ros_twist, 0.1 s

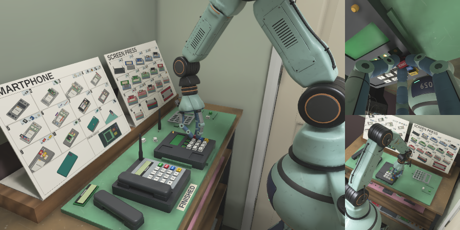R 350 -91 59, -23 20 -95, -91 -40 14, 13, tips 0 -14 147, 12 7 147, -14 8 147. Base. Camera 159 755 526, 29 -86 -41, -95 -32 2

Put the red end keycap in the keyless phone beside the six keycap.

twist: {linear: {x: 0.005, y: -0.004, z: -0.003}, angular: {x: 0.00, y: 0.00, z: 0.00}}
gripper: {position: 0.000}
thumb: {thumb_x: 0.000, thumb_y: 0.000, thumb_z: 0.000}
index: {index_x: 0.000, index_y: 0.000, index_z: 0.000}
middle: {middle_x: 0.000, middle_y: 0.000, middle_z: 0.000}
cmd_vel: {linear: {x: 0.000, y: 0.000}, angular: {z: 0.00}}
